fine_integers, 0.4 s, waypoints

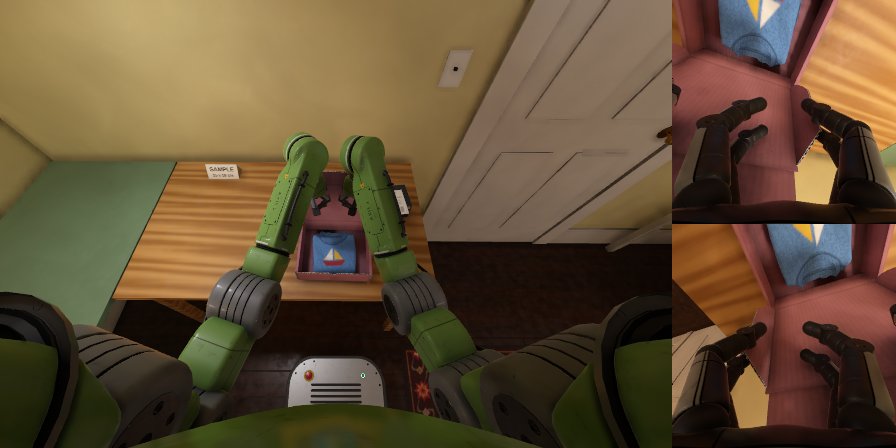R 570 -75 229, 25 -8 -96, 30 95 0, 39, tips 19 -26 146, 18 29 146, -18 27 146, -18 -43 147. L 569 82 229, 24 8 -97, -29 96 0, 37, tips 18 26 147, 18 -27 147, -18 -27 146, -18 42 147. Base. Head 0 57. Camera 104 0 838, 54 0 -84, 0 -100 0
57015,-7472,22885,4383,28428,-557,3893,1874,-2623,14639,1842,2870,14618,-1842,2723,14631,-1842,-4302,14674,56909,8231,22869,-4242,28568,594,3697,1846,2602,14677,1842,-2695,14667,-1842,-2722,14650,-1842,4216,14674,0,0,0,3,9985

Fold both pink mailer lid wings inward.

57012,-7454,22873,4385,28431,-552,2683,1874,-1924,14637,1842,2242,14615,-1842,2124,14629,-1842,-4345,14624,56912,8204,22866,-4238,28568,589,2239,1846,1792,14676,1842,-1911,14667,-1842,-1937,14649,-1842,4164,14675,-19,-3,0,16,9984
